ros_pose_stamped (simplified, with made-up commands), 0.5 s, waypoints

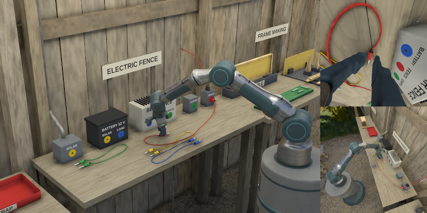R 744 -70 47, 13 -47 -87, 62 -64 44, 20. Base. Camera -157 1835 1111, 39 -83 -40, -90 -43 0
pose: {position: {x: 0.7441, y: -0.0696, z: 0.0469}, orientation: {x: 0.906, y: 0.339, z: -0.020, w: 0.252}}
gripper: {position: 0.0202}
base: {forward: 0.0000, left: 0.0000, turn_left: 0.000}

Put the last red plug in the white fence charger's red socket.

pose: {position: {x: 0.7450, y: -0.0714, z: 0.0209}, orientation: {x: 0.901, y: 0.360, z: -0.018, w: 0.241}}
gripper: {position: 0.0172}
base: {forward: -0.0001, left: -0.0003, turn_left: 0.000}
